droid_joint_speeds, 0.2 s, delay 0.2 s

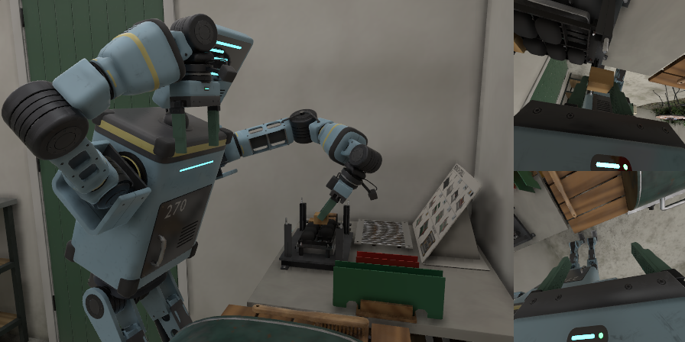R joints 158 54 -88 110 -47 115 -114, 325 -266 442, 0 0 -100, 0 -100 0, 110. L joints 132 33 -121 82 137 -97 48, 451 213 180, -57 -8 -82, 14 -99 0, 40. Torso joints 452. Base. Camera 772 -968 532, -41 90 -18, 91 41 -2

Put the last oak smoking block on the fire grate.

[-0.03, 0.01, -0.02, 0.02, -0.01, -0.02, -0.01, 0.00, -0.14, 0.38, 0.21, 0.19, -0.06, 0.22, 0.65, 0.67, 0.008, 0.000, 0.000, 0.00]
